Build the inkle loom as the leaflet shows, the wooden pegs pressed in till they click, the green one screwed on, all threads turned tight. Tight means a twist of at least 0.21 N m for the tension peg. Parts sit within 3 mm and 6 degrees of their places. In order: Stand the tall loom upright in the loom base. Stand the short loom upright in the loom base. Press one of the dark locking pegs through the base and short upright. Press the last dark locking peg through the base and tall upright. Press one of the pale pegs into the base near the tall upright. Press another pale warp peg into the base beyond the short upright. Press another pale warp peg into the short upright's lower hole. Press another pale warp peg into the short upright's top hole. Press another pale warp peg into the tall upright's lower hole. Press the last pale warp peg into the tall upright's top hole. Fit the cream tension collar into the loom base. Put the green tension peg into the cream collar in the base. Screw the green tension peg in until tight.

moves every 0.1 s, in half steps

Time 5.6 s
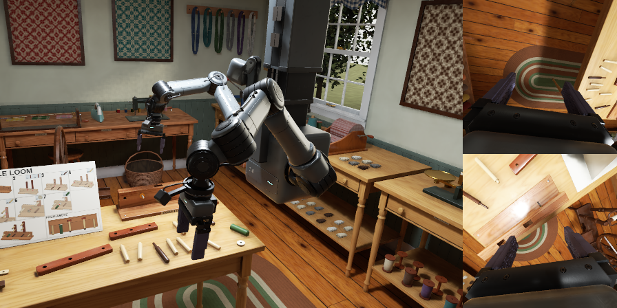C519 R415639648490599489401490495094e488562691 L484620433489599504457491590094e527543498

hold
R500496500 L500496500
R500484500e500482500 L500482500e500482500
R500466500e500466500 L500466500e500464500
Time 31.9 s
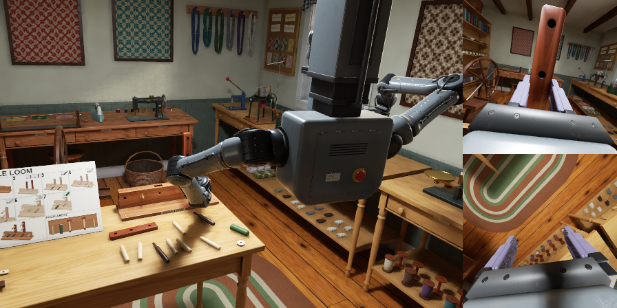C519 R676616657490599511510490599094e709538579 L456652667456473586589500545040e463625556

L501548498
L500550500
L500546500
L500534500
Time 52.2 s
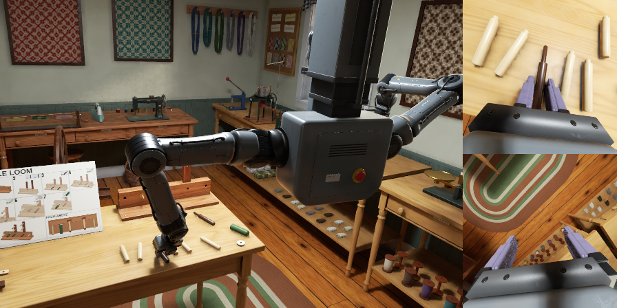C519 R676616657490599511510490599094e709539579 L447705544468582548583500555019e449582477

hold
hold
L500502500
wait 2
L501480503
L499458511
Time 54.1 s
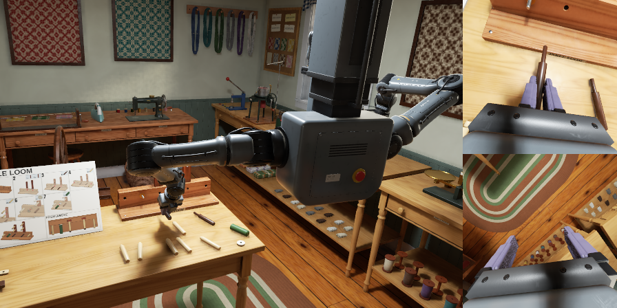C519 R676616657490599511510490599094e709539579 L441692603473582550588500548018e442594505

L486490598
L487496584500502500500
L484496565
L484496544
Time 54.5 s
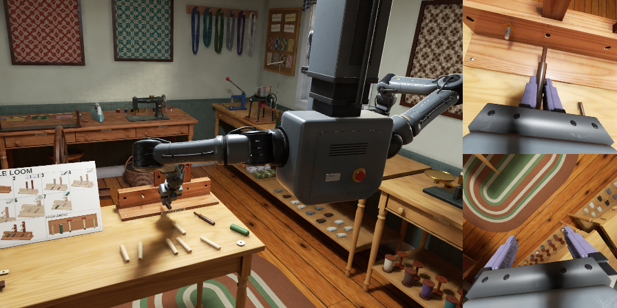C519 R676616657490599511510490599094e709539579 L438690622474582551589500545018e442598521

L491498520
L497500505
hold
hold
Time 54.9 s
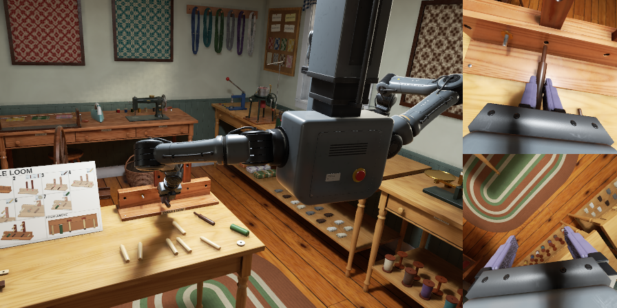C519 R676616657490599511510490599094e709539579 L437690625473582551589501545018e442598523

hold
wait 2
L497500505
L496500511
L494498515
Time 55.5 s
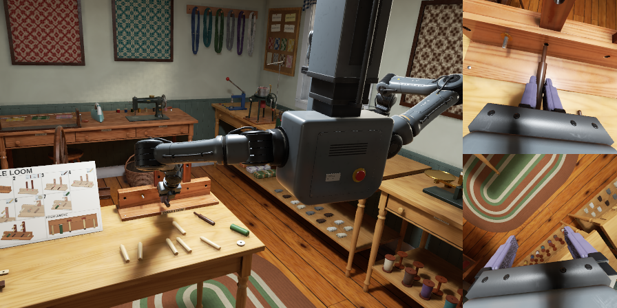C519 R676616657490599511510490599094e709539579 L436690627473582551589501545018e442599524

L494498515
L494500510
hold
hold
hold
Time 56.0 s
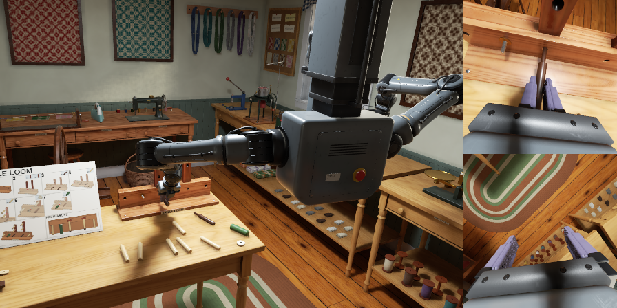C519 R676616657490599511510490599094e709539579 L435690628473582551589501545018e443599526

L498500503
L495500509
L493498517
L491496520
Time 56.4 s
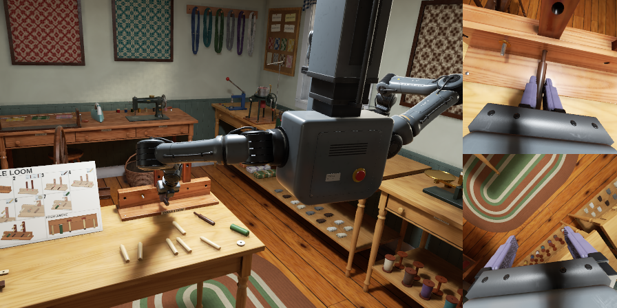C519 R676616657490599511510490599094e709539579 L434690630473582551589501546018e443599527

L488496521502500501500
L487494523
L487494523503500502500
L486494524
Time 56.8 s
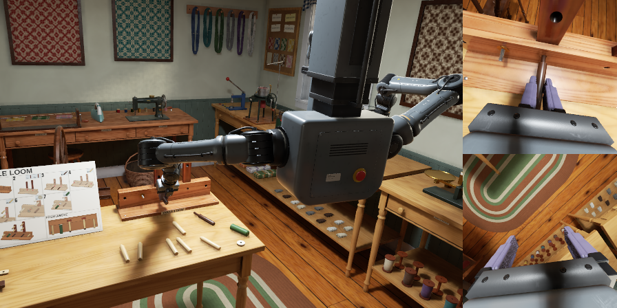C519 R676616656490599511510490599094e709539579 L433690632474582550589501545018e443600530

L485492531
L483490534
L486488529508500502500
L488488525510500503500
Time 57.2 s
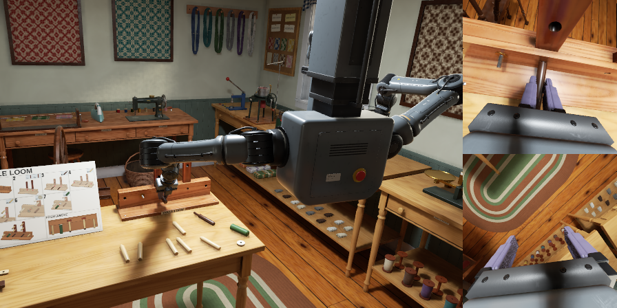C519 R676616657490599511510490599094e709539579 L432690636474582550589501545018e444600532

L489488524
L490488517
L494492510503498502500
L498496503502498501500
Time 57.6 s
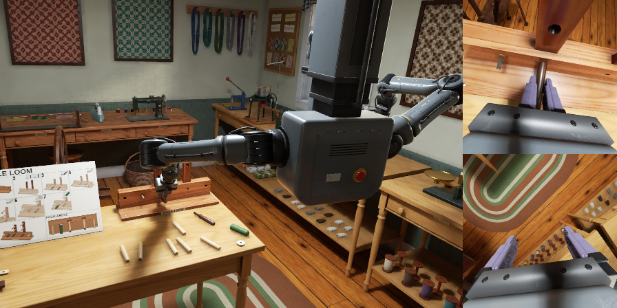C519 R676616657490599511510490599094e709539579 L431690636474582551589501545018e444600533

L500498500500500500500
L502500497
hold
hold
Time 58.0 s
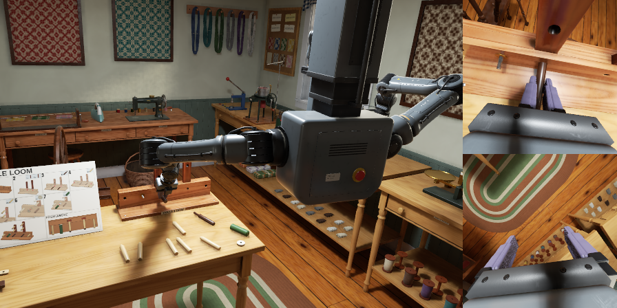C519 R676616657490599511510490599094e709539579 L431690636474582551589501545018e444600532

L501500498500500500517
L500500500
hold
hold
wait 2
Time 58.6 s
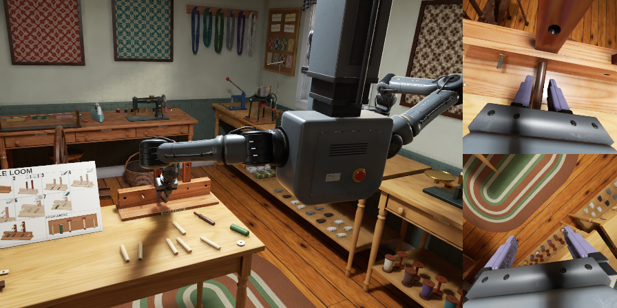C519 R676616657490599511510490599094e709539579 L431690636474582551589501545034e444600532

hold
hold
L504482493
L509462484
L519442474502498501500
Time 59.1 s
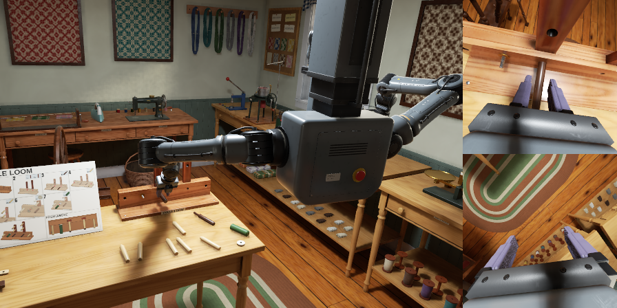C519 R676616657490599511510490599094e709539579 L432686634474582551589501545035e443599530

L536436465502496501500
L560462463503492502500e493480471
L581496463505488503500
L591518464507486504500
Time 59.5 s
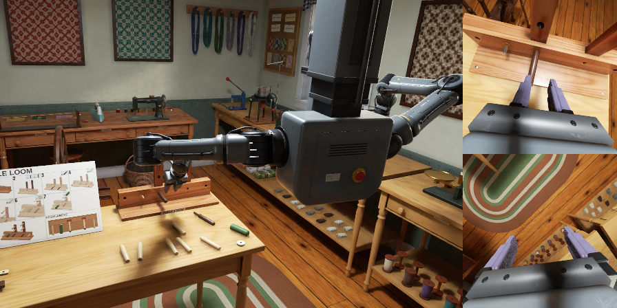C519 R676616657490599511510490599094e709539579 L445678626469580551586501551035e442595523

L592524467506486506500
L592528467506486506500
L592528467507486504500
L589528465507484504500
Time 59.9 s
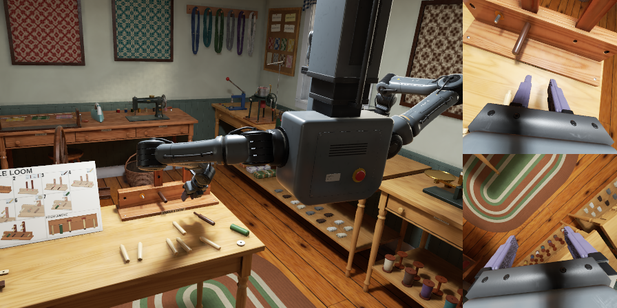C519 R676616657490599511510490599094e709539579 L465683618461576552580501560035e443601528

L582526468504486505500e525546567
L557518479503490504500e523538557
L528508491
L512504495502498501500
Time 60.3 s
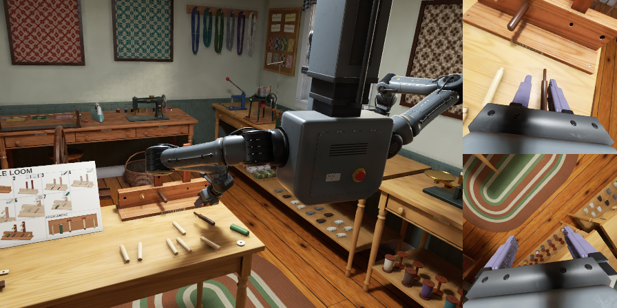C519 R676615657490599511510490599094e709539579 L478687613455574551575501566035e448609538

L512504495502498501500
L513506493
L514504496500498500500
L512504495502496501500
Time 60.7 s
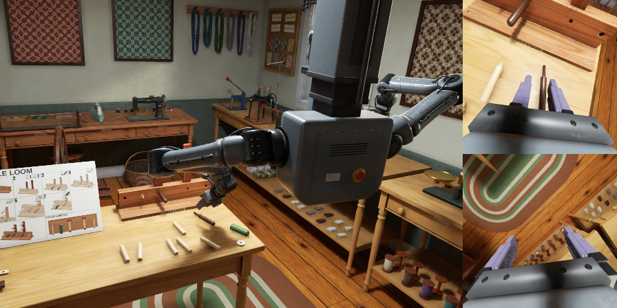C519 R676616657490599511510490599094e709539579 L481688612454573551574500567035e449612541

L515506494
L514504496499498502500e518522526
L531508499501500498500e522502551
L549512502501500494500e526458593
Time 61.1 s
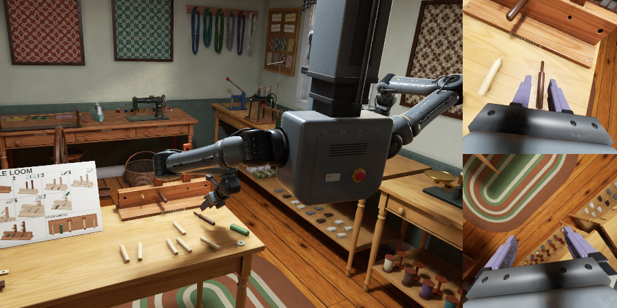C519 R676616657490599511510490599094e709539579 L486689611454573551574499568035e453615547

L527508497501498498500e533414617
L494500490500494504500e552386623
L497502485499492506500e588390634
L511502488502492505500e602426617
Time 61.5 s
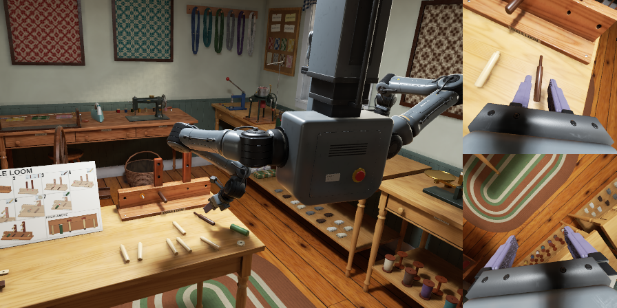C519 R676616657490599511510490599094e709539579 L489690609452572550572499569035e466594574

L510502494e563468559
Le521490516
hold
hold
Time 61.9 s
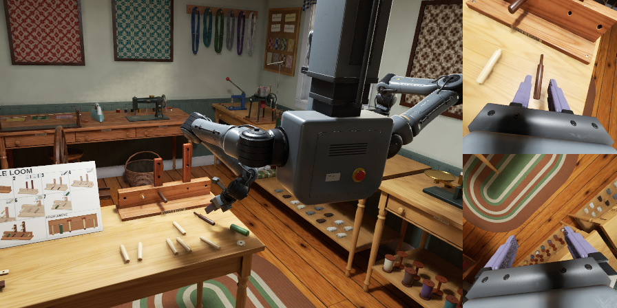C519 R676616657490599511510490599094e709539579 L490690609450571550570500571035e474589582

hold
hold
hold
hold
L495514504
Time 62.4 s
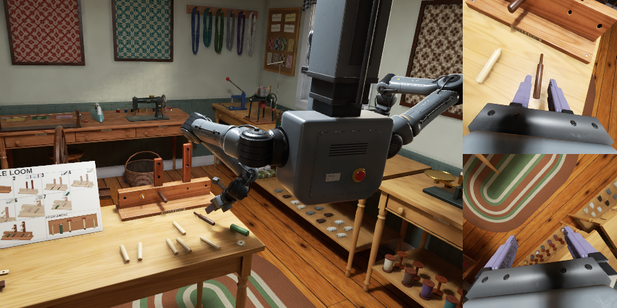C519 R676616657490599511510490599094e709539579 L490691609450571550570500571035e474589582

L490532510
L484550516500498500500
L479560521e475540475
L480550519e468538466
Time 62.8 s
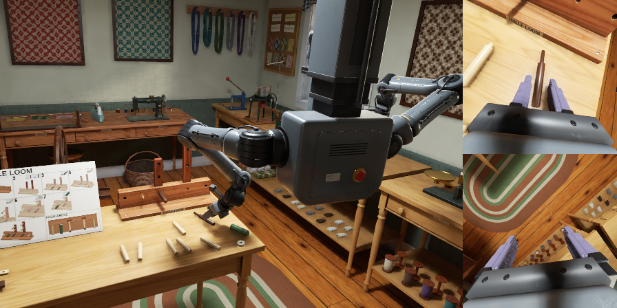C519 R676616657490599511510490599094e709539579 L486702613449571549569500572035e471596579

L483530514e470522472
L492512509501500498500
hold
hold
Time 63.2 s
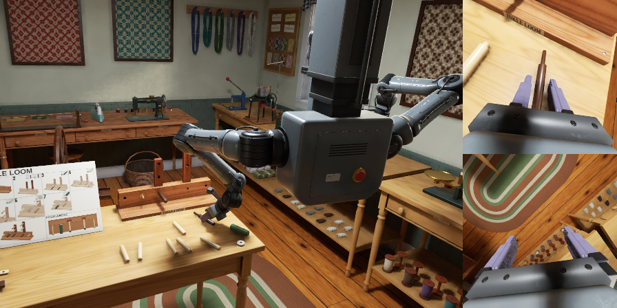C519 R676616657490599511510490599094e709539579 L485705614449571549569500572035e468599575

L500500500500500500466
L500500500e492506493
Le491508491
hold
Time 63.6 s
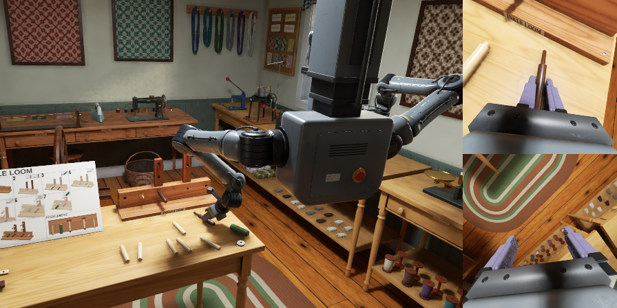C519 R676616657490599511510490599094e709539579 L485705614449571549569500572018e467600574

hold
hold
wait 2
L500482500e485500487
L496462507500504500500e470494467
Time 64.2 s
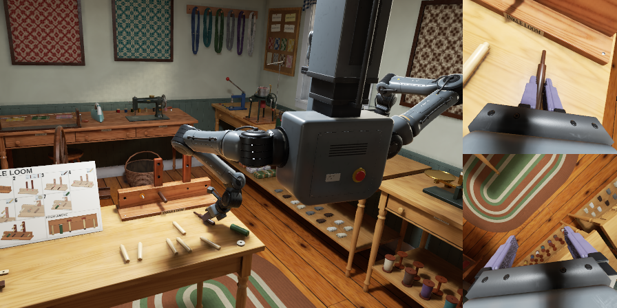C519 R676615657490599511510490599094e709539579 L485703614449571549570500572018e466600573

L481450530500512500500e449470448
L467450555500522500500e441446437
L459460569500530500500e446442433
L457470577500534500500e455456438
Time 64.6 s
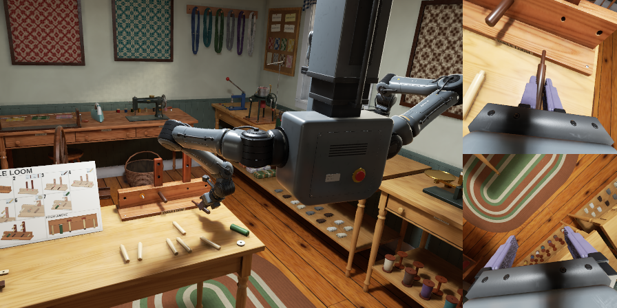C519 R676616657490599511510490599094e709539579 L479694624457571555579501561018e454591561

L457476577501530498500e468478447
L460480572503524499500e479498460
L469488559503516499500e489508478
L479496541e497518489
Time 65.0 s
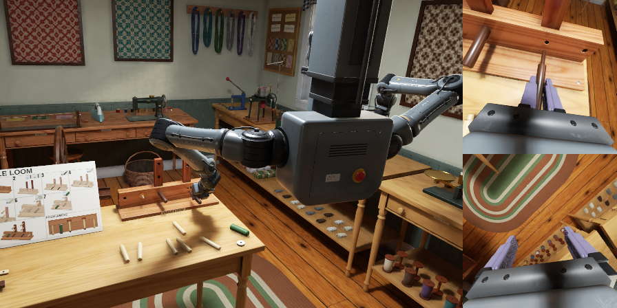C519 R676616657490599511510490599094e709539579 L470690639467571563589500546018e450589552

L490498522
hold
L500500500
hold
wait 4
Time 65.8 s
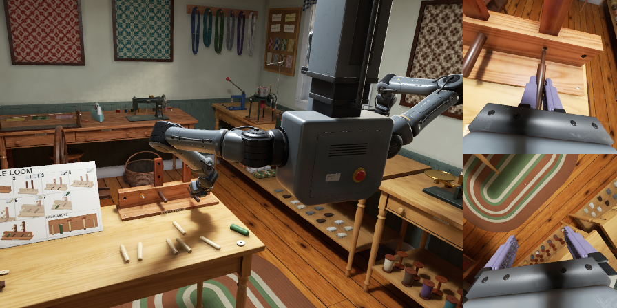C519 R676616657490599511510490599094e709539579 L469689642468571563589500546018e450591552

L498500503
L495500509e497508496
L495500513e500516496
L493500512e498514495
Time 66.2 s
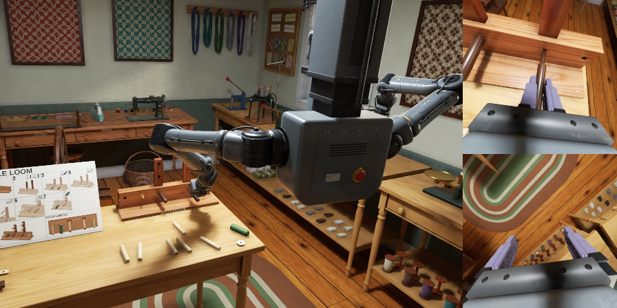C519 R676615657490599511510490599094e709539579 L468690644468571563589500546018e450593552

L495500509
hold
hold
L497500505
L494500510
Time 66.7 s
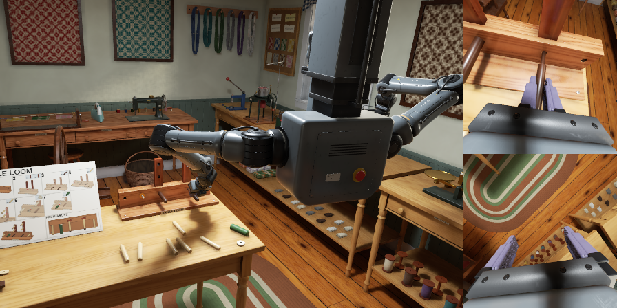C519 R676616657490599511510490599094e709539579 L467690645468571563589500546018e450594551

L491498516
L491498520502500501500
L490496522
L488494521503500502500
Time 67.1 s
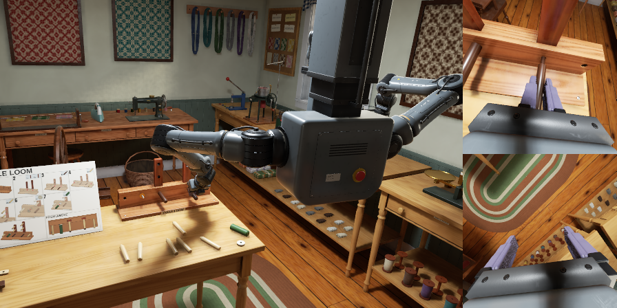C519 R676616657490599511510490599094e709539579 L466690649468571563589500546018e451594553

L488494521
L486494524
L486494529
L487494527
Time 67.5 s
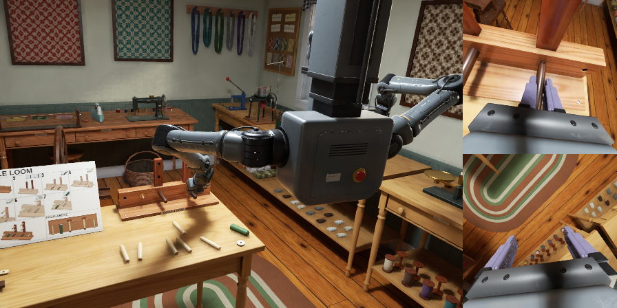C519 R676616657490599511510490599094e709539579 L464690651468571563589500545018e451594555

L487492523505498503500
L488490521
L489490519
hold
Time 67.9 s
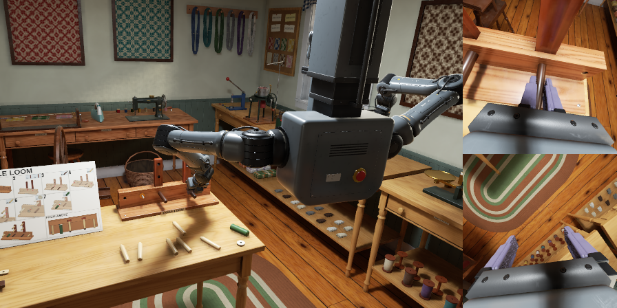C519 R676616656490599511510490599094e709539579 L464690653468571563589500546018e452594556

L494494510504500500500
L496498503503500499500
L500500500500500500500
L502502497
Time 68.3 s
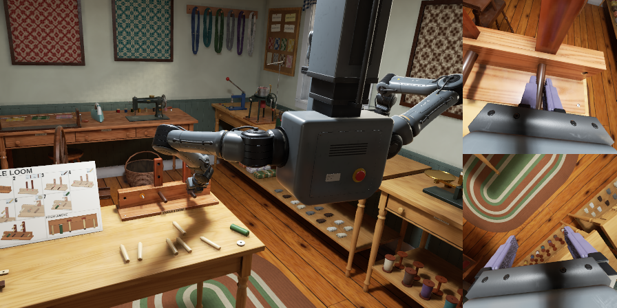C519 R676616657490599511510490599094e709539579 L464689653468571563589500545018e452594555

hold
L502502497498500499500
hold
hold
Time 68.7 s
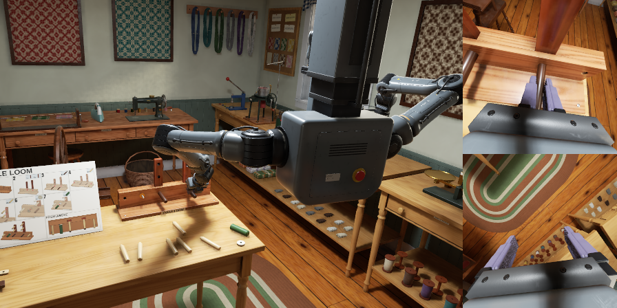C519 R676616657490599511510490599094e709539579 L464689653468571563589500546018e452594555

L501502498500500500517
hold
L500500500
hold
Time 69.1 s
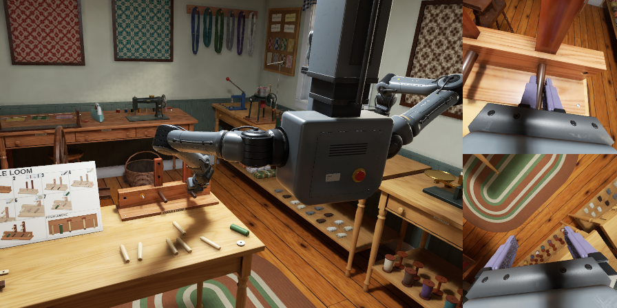C519 R676616657490599511510490599094e709539579 L464690653468570563589500546018e452595555

hold
hold
hold
hold
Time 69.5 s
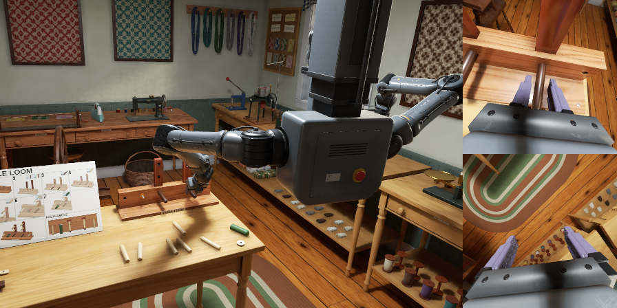C519 R676616657490599511510490599094e709539579 L464690652468571563589500546035e452595555

R500496500 L500496500e499490502
R500482500e498480499 L500482500e501478503
R500466500e498464499 L500466500e500466500
R500456500e498456499 L498456499e498458499
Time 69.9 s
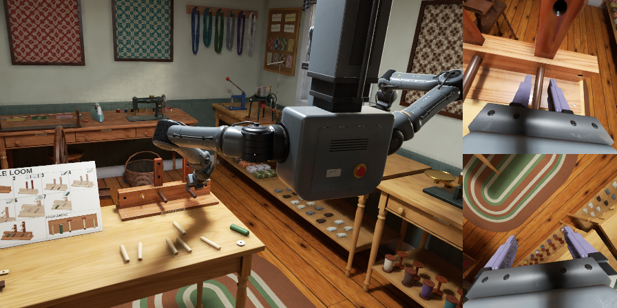C519 R676610657490599511510490599094e709535579 L464684653468571563589500546035e452590555

R500456500e498456499 L499456497e500456500
R500462500e502462501 L500464500e502462501
R500478500e503476502 L502478501e503476504
hold
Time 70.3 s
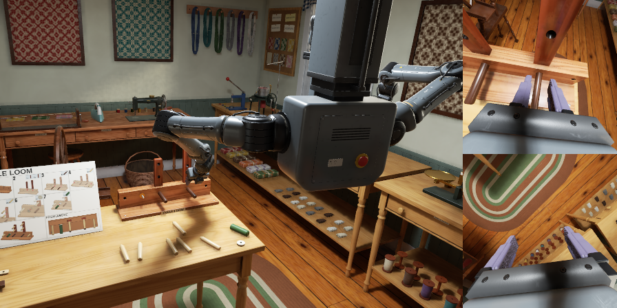C519 R676603657490599511510490599094e709526579 L464677653468571563589500546035e452582555

L499502497
hold
hold
hold
L504504484498502499500
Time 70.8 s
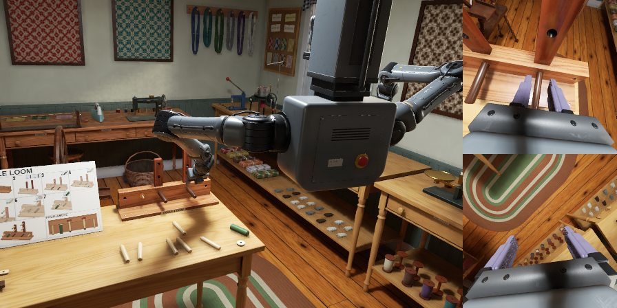C519 R676604657490599511510490599094e709527579 L464678652468571563589500546035e452582555

L509508464497504498500
L513516436494508499500
L519520417492512498500
L522524404491512495500e472508427
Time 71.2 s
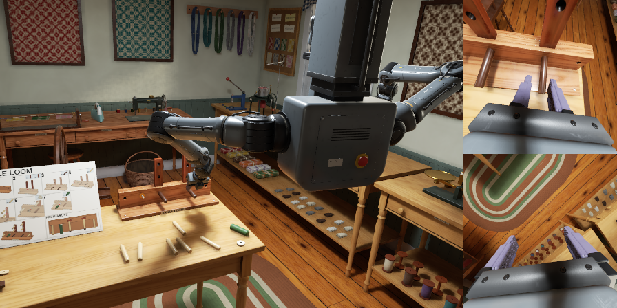C519 R676604657490599511510490599094e709527579 L467681639472574561592501540035e448581547

L522522404491512495500e474508424
L523524403492512498500e480512425
L523522403492512498500e482514417
L523524403490514497500
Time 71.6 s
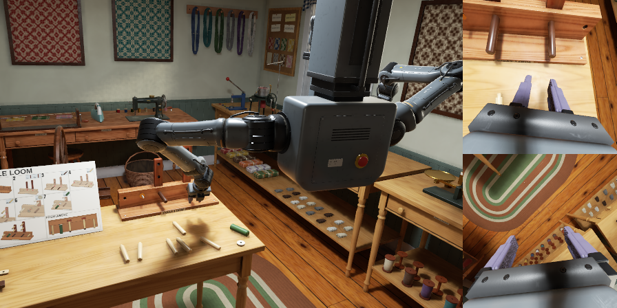C519 R676604657490599511510490599094e709527579 L472686617480578559595501532035e443584529

L518520411491512495500e493510423
L516516431493508496500e497508441
L510512453497506498500e499502465
L505506480498504499500
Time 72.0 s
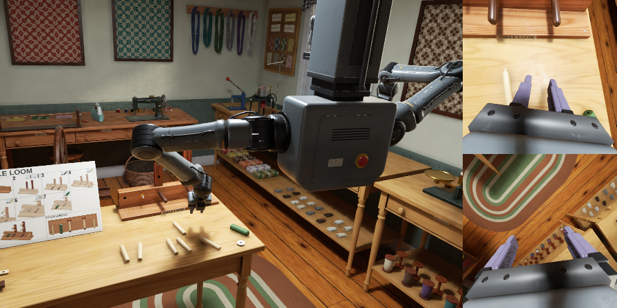C519 R676604657490599511510490599094e709527579 L475689602486582556597500525035e442585517

hold
L500500500
hold
hold
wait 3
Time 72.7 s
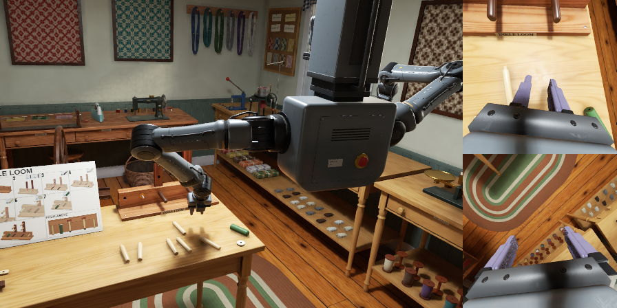C519 R676604657490599511510490599094e709527579 L475690601486582555597500524035e441585516

B502499504
B508494516
B516487533
B524482548
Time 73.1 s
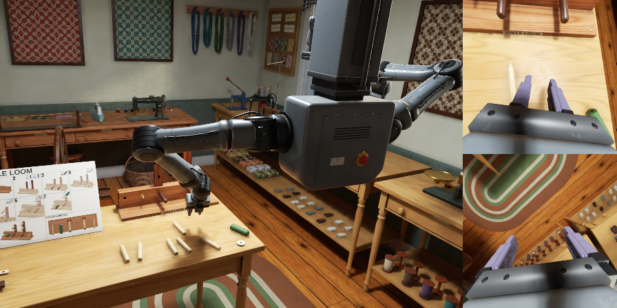C519 R669604668490599511503490599094e708527589 L472690599482582554595500531035e444585513

B530478559
B533476564
B533477564
B530479558
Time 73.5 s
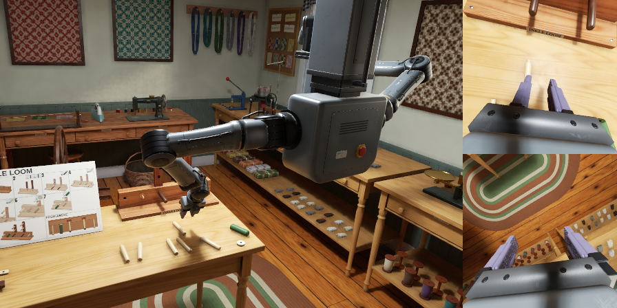C519 R644603698488599508484490598094e697527627 L464690593472582550587500549035e453585503

B524483548
B516488534
B507494517
hold
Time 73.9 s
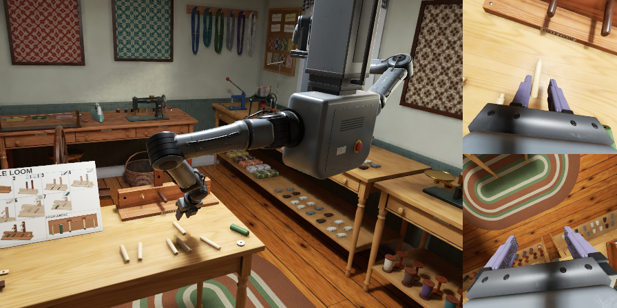C519 R631603710487599507475490596094e688526648 L461690589468582547583500556035e459585497

hold
hold
hold
L506500481
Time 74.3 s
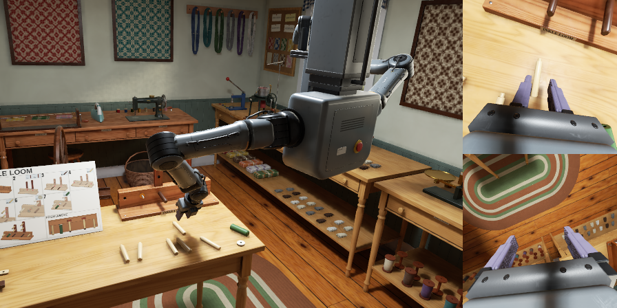C519 R631603709487599507475490596094e689527647 L461690588468582548583500556035e459585497

L510500457
L518502427500498500500
L524500408
L528500397500498500500
